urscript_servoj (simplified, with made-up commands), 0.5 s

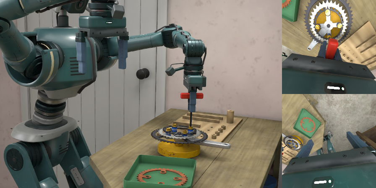R joints 147 57 -129 83 -63 105 -138, 435 -400 1206, 0 1 -100, -39 -92 0, 110. L joints 102 22 -102 83 102 -85 -92, 510 80 1008, 0 0 -100, -48 88 0, 18. Torso joints 404. Base. Camera 945 -1261 1339, -42 89 -20, 90 43 1
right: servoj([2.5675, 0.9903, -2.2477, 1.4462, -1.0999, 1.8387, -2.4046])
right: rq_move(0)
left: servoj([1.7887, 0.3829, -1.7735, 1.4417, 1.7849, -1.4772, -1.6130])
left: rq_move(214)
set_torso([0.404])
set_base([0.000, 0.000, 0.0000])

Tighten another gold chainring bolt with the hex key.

left: servoj([1.8334, 0.3742, -1.7878, 1.4376, 1.8264, -1.4877, -1.3972])
left: rq_move(255)
set_base([0.000, 0.000, -0.0001])
